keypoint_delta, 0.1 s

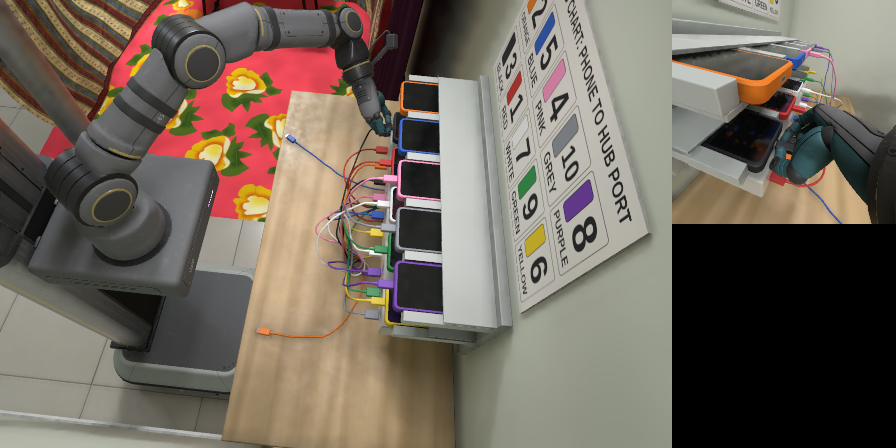R 141 680 581, 60 80 -11, -15 -3 -99, 2, tips 14 29 89, 15 49 93, 6 38 53. Base. Camera 832, 4 89 46, 100 -4 0

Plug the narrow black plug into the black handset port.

R503499499500500495501501504t505517491i505481486m500500500 B500500500
